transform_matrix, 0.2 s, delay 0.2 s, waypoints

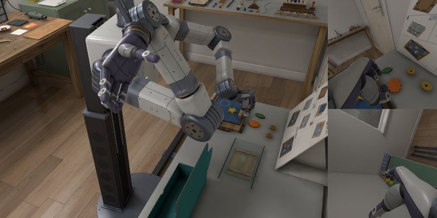R 301 -533 644, 66 -75 5, -62 -58 -53, 96, tips 15 -12 123, 21 106 124, 4 106 125, -13 107 122, -28 104 102. L 525 224 71, 36 0 -93, -31 -94 -12, 15, tips 17 -26 106, 17 -68 108, 6 -43 74, -10 -40 66, -21 -39 60. Base. Camera 524 -985 940, -27 76 -59, 95 31 -3
right matrix: -0.425 -0.619 0.660 0.301 -0.319 -0.580 -0.749 -0.533 0.847 -0.530 0.049 0.644; gripper: 0.096; thumb: 0.015 -0.012 0.123; index: 0.021 0.106 0.124; middle: 0.004 0.106 0.125; ring: -0.013 0.107 0.122; little: -0.028 0.104 0.102
left matrix: 0.880 -0.314 0.356 0.525 -0.338 -0.941 0.005 0.224 0.334 -0.125 -0.934 0.071; gripper: 0.015; thumb: 0.017 -0.026 0.106; index: 0.017 -0.068 0.108; middle: 0.006 -0.043 0.074; ring: -0.010 -0.040 0.066; little: -0.021 -0.039 0.060
base: 0.000 0.000 0.000

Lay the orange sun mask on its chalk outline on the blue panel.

right matrix: -0.425 -0.619 0.661 0.301 -0.319 -0.580 -0.749 -0.533 0.847 -0.530 0.049 0.644
left matrix: 0.876 -0.322 0.360 0.548 -0.345 -0.938 0.002 0.221 0.337 -0.126 -0.933 0.073; gripper: 0.016; thumb: 0.017 -0.025 0.106; index: 0.016 -0.069 0.108; little: -0.022 -0.039 0.059
